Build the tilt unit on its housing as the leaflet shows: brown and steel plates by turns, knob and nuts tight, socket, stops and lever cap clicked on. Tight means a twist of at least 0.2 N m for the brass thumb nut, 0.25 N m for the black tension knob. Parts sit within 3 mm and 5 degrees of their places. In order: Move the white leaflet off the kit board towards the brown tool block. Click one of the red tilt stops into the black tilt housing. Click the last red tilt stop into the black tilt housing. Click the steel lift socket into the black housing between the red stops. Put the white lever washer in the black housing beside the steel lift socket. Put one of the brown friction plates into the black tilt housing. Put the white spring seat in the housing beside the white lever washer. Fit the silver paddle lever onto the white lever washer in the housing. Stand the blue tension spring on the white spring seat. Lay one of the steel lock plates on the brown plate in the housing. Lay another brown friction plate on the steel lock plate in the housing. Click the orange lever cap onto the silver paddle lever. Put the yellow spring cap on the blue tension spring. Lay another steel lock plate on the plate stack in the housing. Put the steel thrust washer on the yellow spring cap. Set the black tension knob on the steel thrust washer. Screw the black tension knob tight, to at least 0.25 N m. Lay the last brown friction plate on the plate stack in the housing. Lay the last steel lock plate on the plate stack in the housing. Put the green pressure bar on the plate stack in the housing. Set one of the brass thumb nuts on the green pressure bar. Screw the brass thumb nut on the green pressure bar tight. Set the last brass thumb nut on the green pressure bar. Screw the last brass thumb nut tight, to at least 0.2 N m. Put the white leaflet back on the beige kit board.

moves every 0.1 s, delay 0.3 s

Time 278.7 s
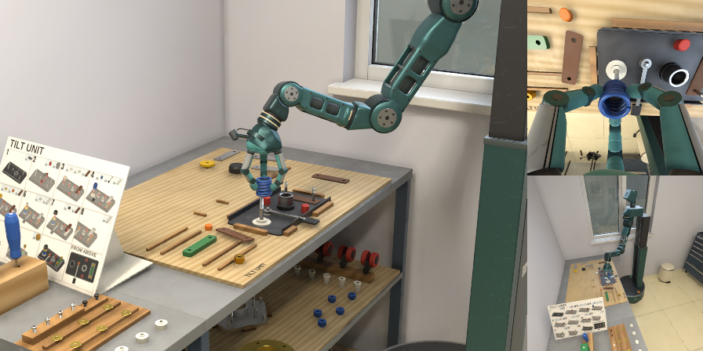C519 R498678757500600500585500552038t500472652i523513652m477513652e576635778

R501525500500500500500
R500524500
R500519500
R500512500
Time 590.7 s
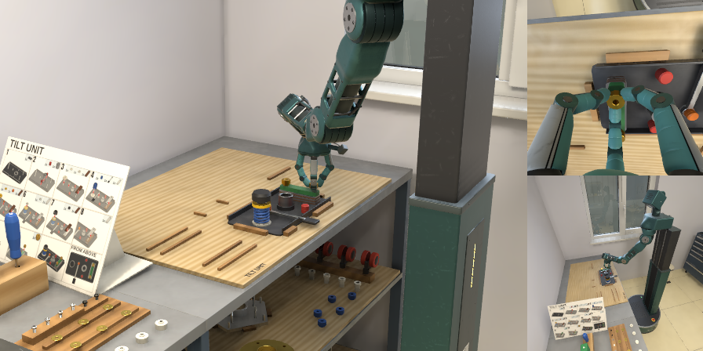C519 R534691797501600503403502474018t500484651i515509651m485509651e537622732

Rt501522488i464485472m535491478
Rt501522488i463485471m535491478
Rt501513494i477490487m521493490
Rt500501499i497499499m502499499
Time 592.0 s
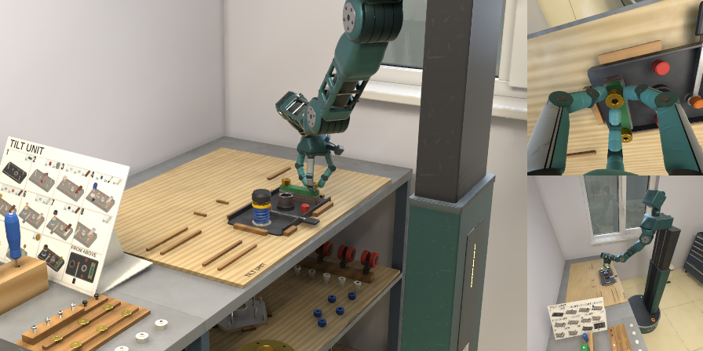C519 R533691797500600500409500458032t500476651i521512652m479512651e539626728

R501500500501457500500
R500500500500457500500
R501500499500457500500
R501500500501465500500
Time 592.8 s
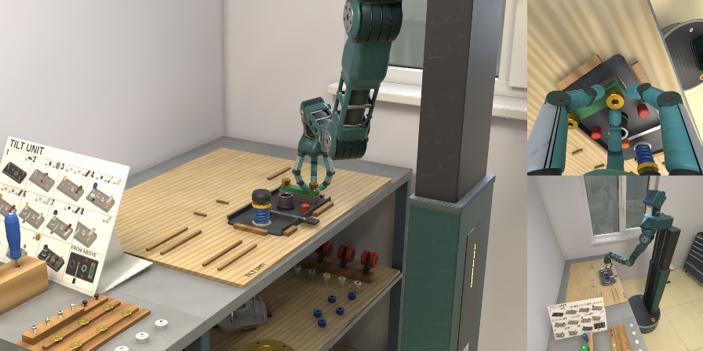C519 R534691797500600501497501400035t500474652i522513652m478513652e547635715

hold
hold
R500500499
R500500499
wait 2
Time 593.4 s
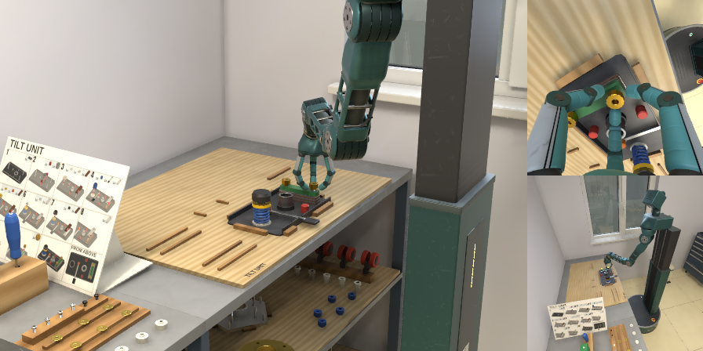C519 R534691797500600500497500400035t500474652i522513652m478513652e547635715

R500500496
R501500493499500501500
R506500492
R512500492500500500500
R512501488
R507500486
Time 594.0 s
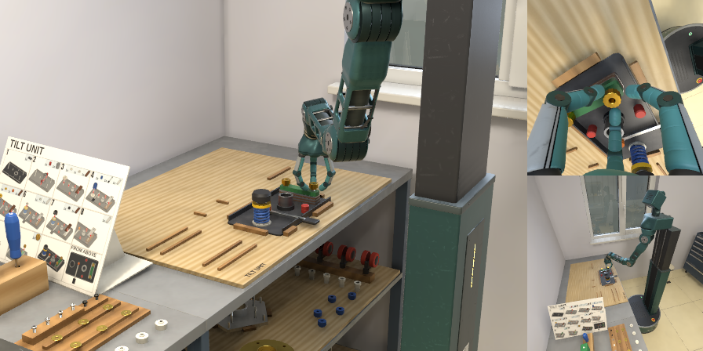C519 R534691795499600500497500400036t500472653i522513652m478513652e548636713

R501500484t500503499
R495500484t500504498
R488501487t500505498
R483501492
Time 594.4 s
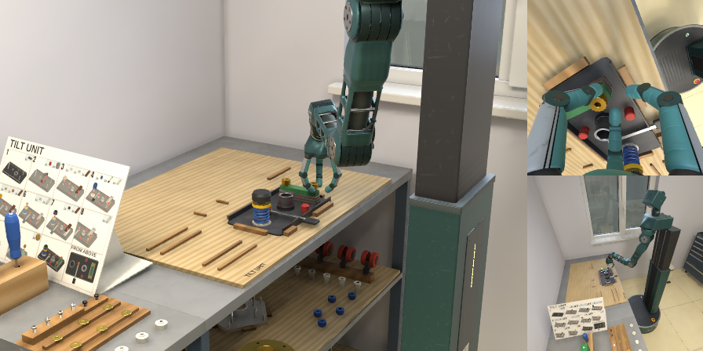C519 R538691791500600500497500400037t500471653i522513652m478513652e550638707

R480500499t500502500
R482500506t500498501
R486500513t500496502
R492501517t500494502
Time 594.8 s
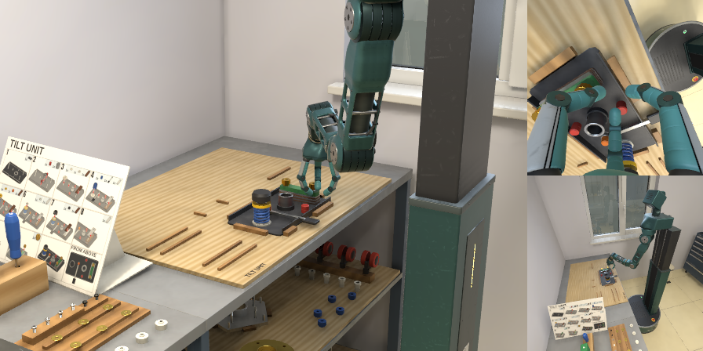C519 R534691786500600500496500400032t500478650i522513652m478513652e549639704

R498500518t500492503
R505500518t500490503
R511500514t500491503
R516500509t500494502
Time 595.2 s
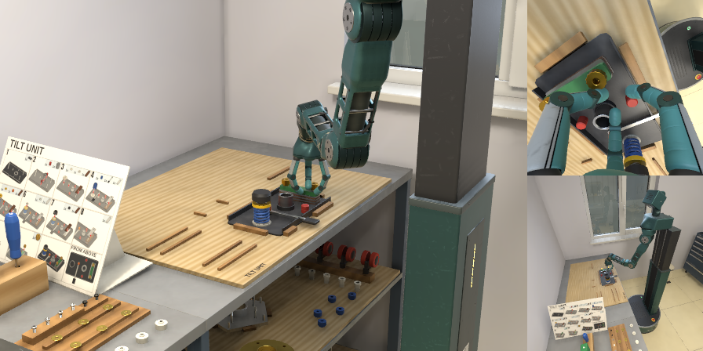C519 R529691790500600500497500400031t500480650i522513652m478513652e546637710

R518500501
R515499495t500502499
R511500490t500504499
R506500487
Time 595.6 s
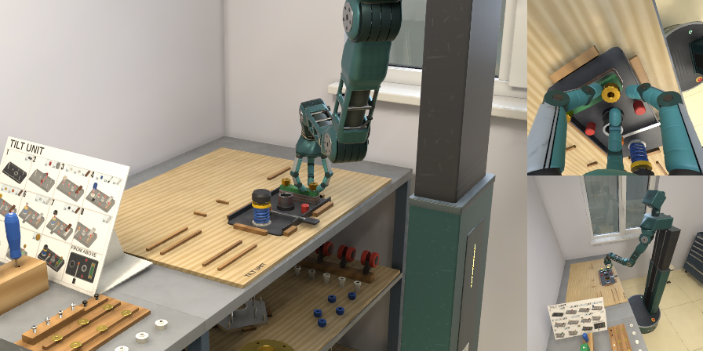C519 R534691795500600500497500400038t500470654i522513652m478513652e548636712

R501501484t500504499
R495500485t500504499
R488500488
R483500492t500504498
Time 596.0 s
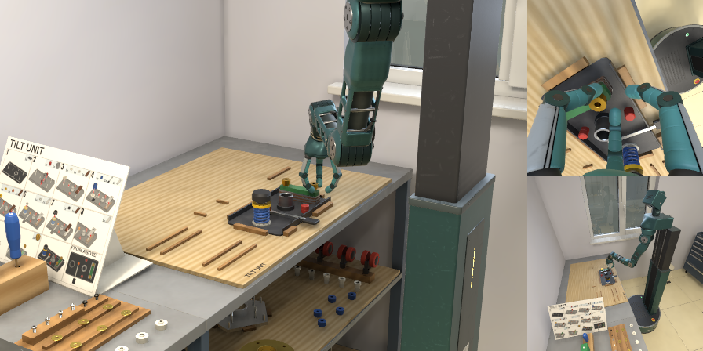C519 R538691790500600500497500400037t500471653i522513652m478513652e550638707

R480500499t500502499
R481501506
R486501513t500496501
R492501517t500494502
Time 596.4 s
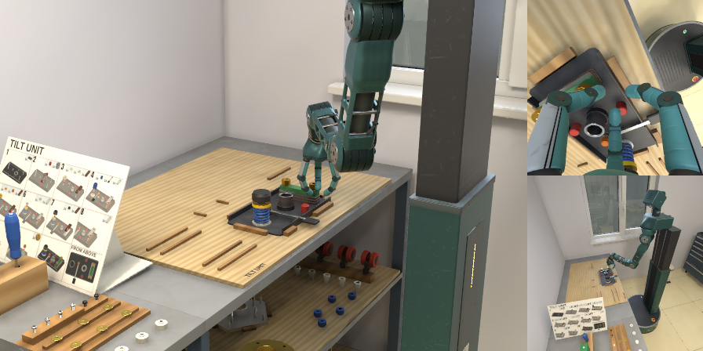C519 R534691786500600500496500400032t500478651i522513652m478513652e549639704

R499500518t500492503
R506500517t500491504
R512500514t500492503
R516500509t500494502
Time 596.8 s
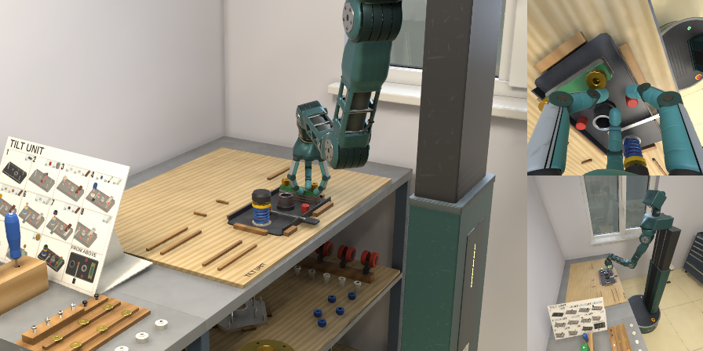C519 R529691790500600500497500400031t500479650i522513652m478513652e546637710

R517500502
R515499495t500501499
R511500490t500503499
R507500487t500504499
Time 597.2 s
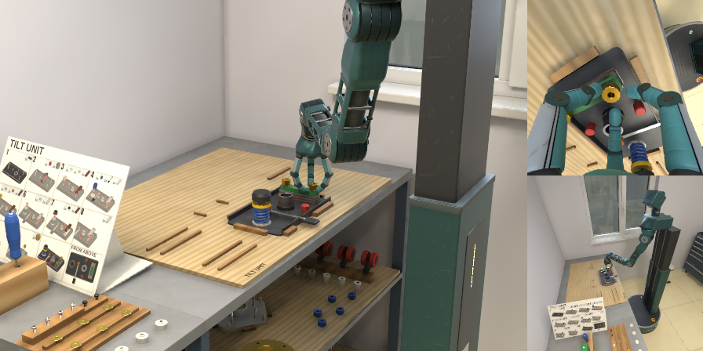C519 R535692795500600500497500400038t500470654i522513652m478513652e548636712

R501501485
R495501484t500505498
R488500487
R484500492t500503499
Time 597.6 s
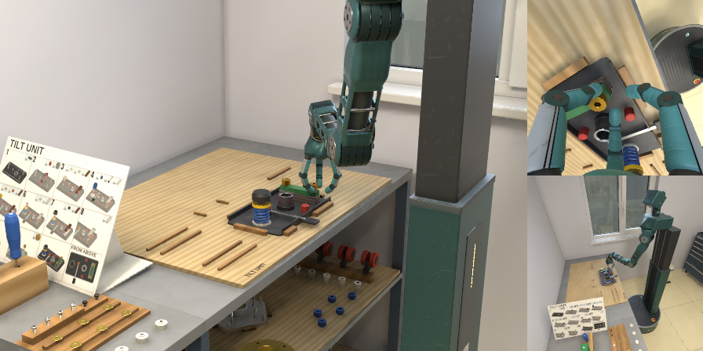C519 R538691791500600500497500400037t500470653i522513652m478513652e550638707

R480499500
R481500507
R486500513t500496501
R492501516t500494502
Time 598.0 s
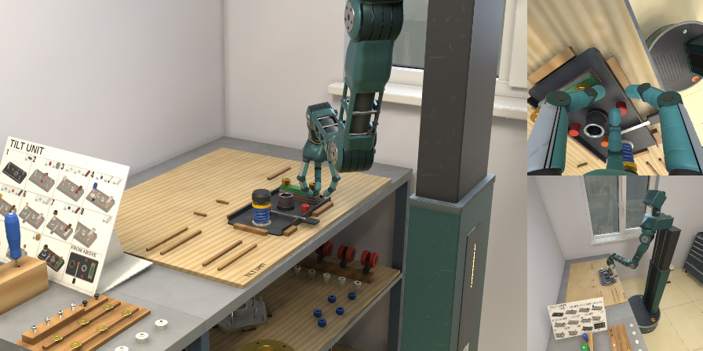C519 R533691786500600500497500400032t500478651i522513652m478513652e549639704

R499500518t500492503
R506500518t500491503
R512500514t500492503
R516500509t500494502
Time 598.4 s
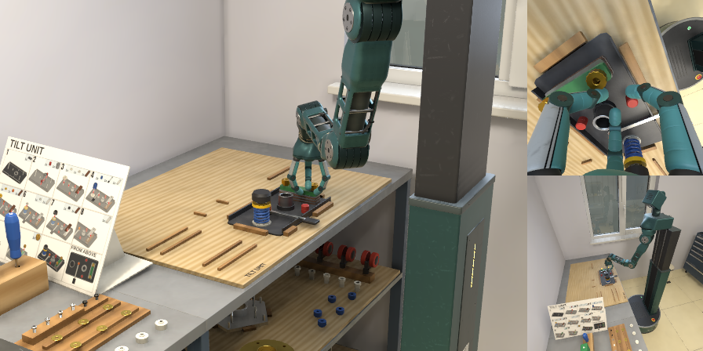C519 R529691791500600500497500400032t500478651i522513652m478513652e546637710

R517500501
R515500495t500501499
R511500489t500503499
R506500487t500504499
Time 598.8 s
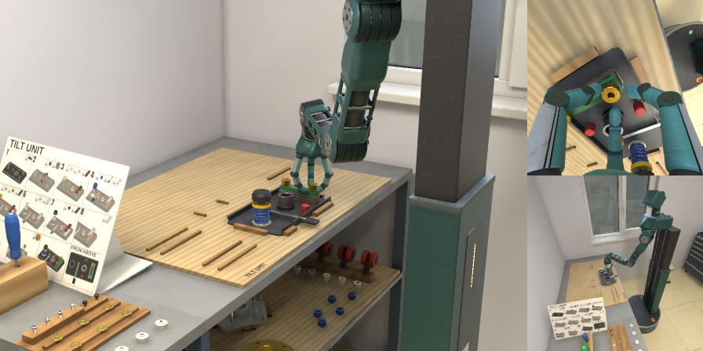C519 R535692795500600500497500400038t500470654i522513652m478513652e548636712

R500500485
R495501485t500505498
R489501487t500506498
R484500492
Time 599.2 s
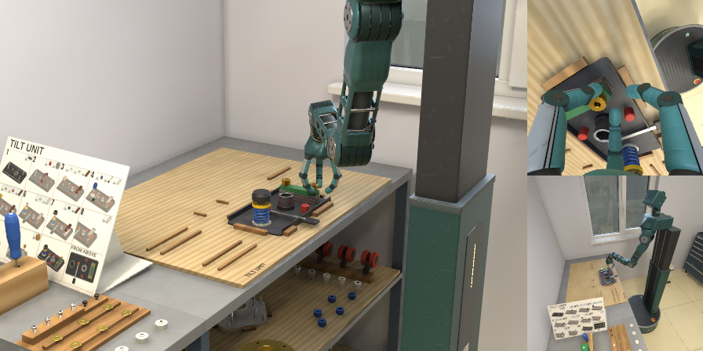C519 R538691791500600500497500400038t500470653i522513652m478513652e550638707

R479500498t500504499
R480500506
R485501513t500497501
R492501517t500495502
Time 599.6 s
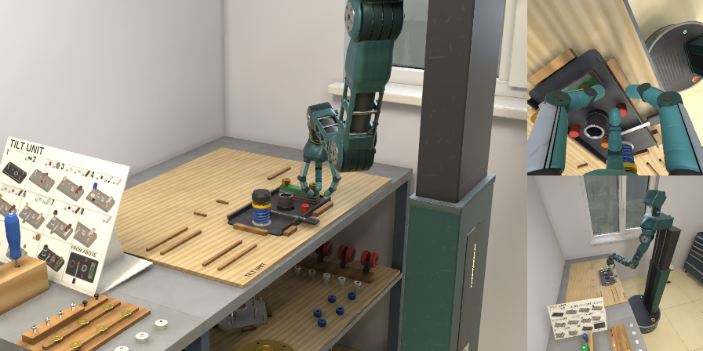C519 R535692786500600500496500400032t500478651i522513652m478513652e549639704

R499500518t500493503
R506500517t500491503
R512500513t500491503
R515500510t500493502
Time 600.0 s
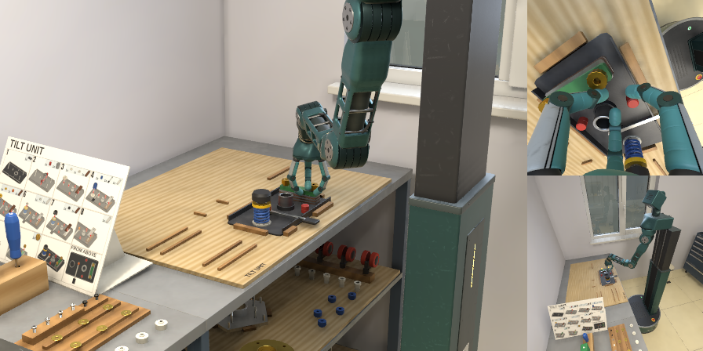C519 R529692790500600500497500400031t500480650i522513652m478513652e546637710

R511500508
R505500508t500501500
R501500506t500503499
Rt500504499
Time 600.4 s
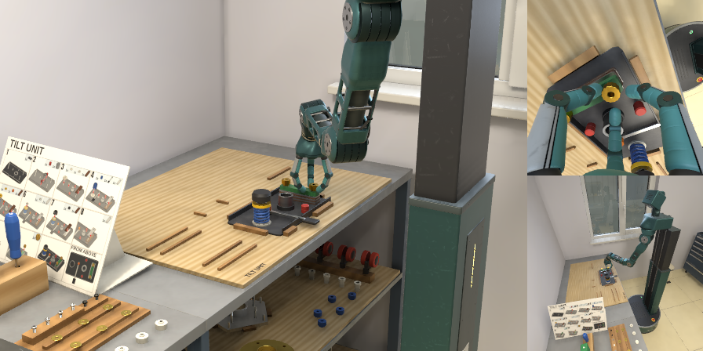C519 R533692795500600500497500400038t500470654i522513652m478513652e547635713

hold
hold
R500500495
R500499492
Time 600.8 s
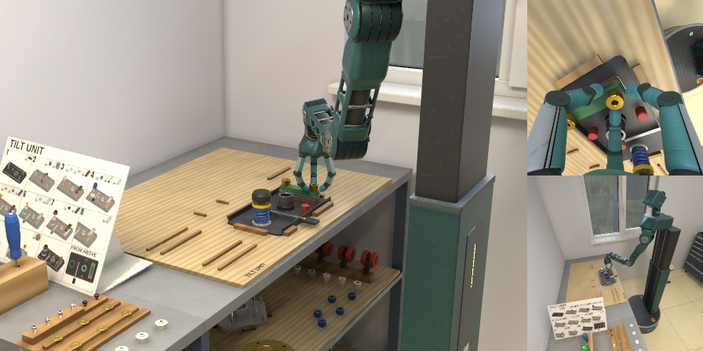C519 R534692797500600500497500400035t500473653i522513652m478513652e547635715

R505500491
R510500492
R511501489
R508501485t500503499
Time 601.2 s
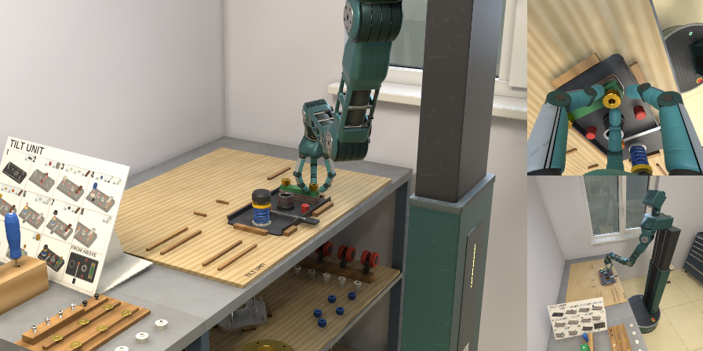C519 R534692795500600500497500400036t500473653i522513652m478513652e548636712

R502501482
R495500483t500505498
R488500487t500506498
R483500492t500505498
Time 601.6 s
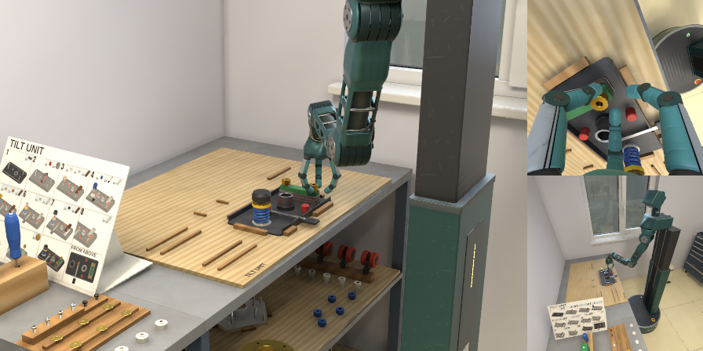C519 R538692791500600501497501400037t500470654i522513652m478513652e550638707

R479500499
R482501506
R487501512t500497501
R492501515t500494502
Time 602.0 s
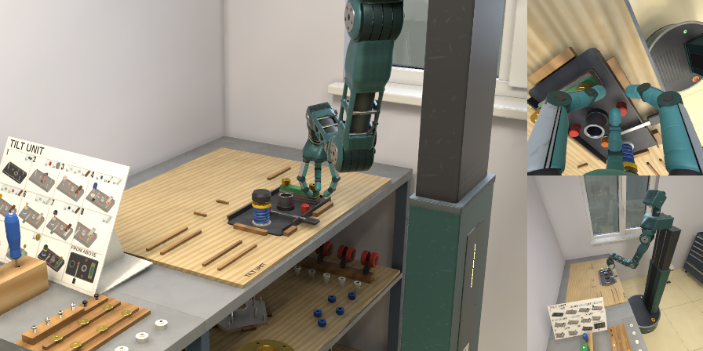C519 R533692786500600500496500400031t500479650i522513652m478513652e549639705

R498500517t500493503
R505500517t500491503
R511500514t500492503
R515500510t500494502
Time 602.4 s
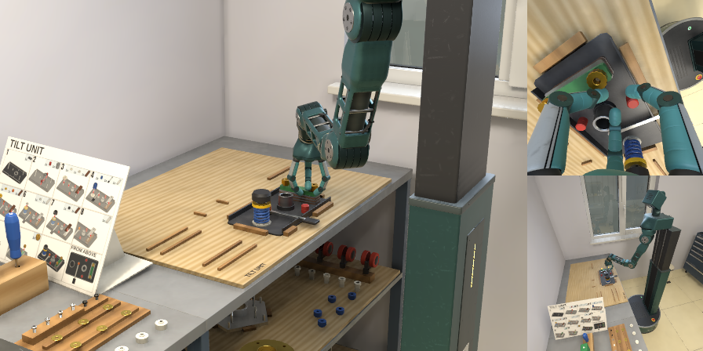C519 R529692790500600500497500400031t500480650i522513652m478513652e546637710

R512500508
R505499508500499500500t500501500
R501499505500496500500t500503499
R499499503501493500500
